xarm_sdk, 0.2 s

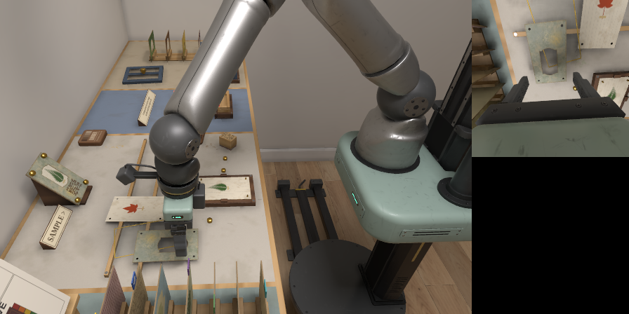R 528 221 54, 4 -3 -100, 4 -100 3, 86. Base. Camera 445 642 574, -4 -78 -63, -100 4 1
arm.set_servo_cartesian([528.0, 220.8, 53.8, 178.4, -2.5, 2.4])
arm.set_gripper_position(665)
base.move(0.0, 0.0, 0.0)

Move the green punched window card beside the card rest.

arm.set_servo_cartesian([528.0, 220.8, 37.8, 178.4, -2.5, 2.4])
base.move(0.0, 0.2, 0.0)
